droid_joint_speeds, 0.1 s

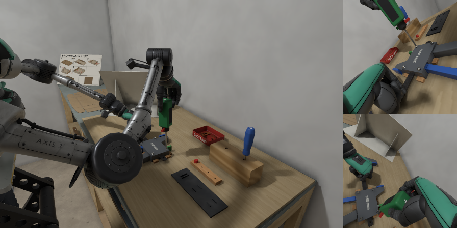R joints 57 19 -39 93 51 -86 2, 542 -28 234, -1 -1 -100, 72 69 -1, 34, tips 25 22 124, 20 73 126, 3 70 125, -13 67 121, -27 66 109. L joints 63 57 -90 103 42 -20 31, 512 133 41, 22 -17 -96, -75 60 -27, 0, tips 21 -44 81, 19 -38 120, 6 -43 74, -10 -40 66, -22 -38 59. Torso joints 339. Base. Camera 190 -629 508, 49 77 -40, 84 -53 0

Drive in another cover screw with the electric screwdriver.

[0.07, -0.02, 0.02, -0.12, 0.16, -0.03, -0.26, 0.80, 0.000, 0.000, 0.000, 0.000, 0.000, 0.000, -0.001, 0.005, 0.009, 0.000, 0.000, 0.000, 0.000, 0.000, 0.000, 0.00, 0.00, 0.00, 0.00, 0.00, 0.00, 0.00, 1.00, 0.000, 0.000, 0.000, -0.005, -0.013, 0.006, 0.000, 0.000, 0.000, 0.000, 0.000, 0.000, 0.000, 0.000, 0.000, 0.000, 0.000, 0.000, 0.00]
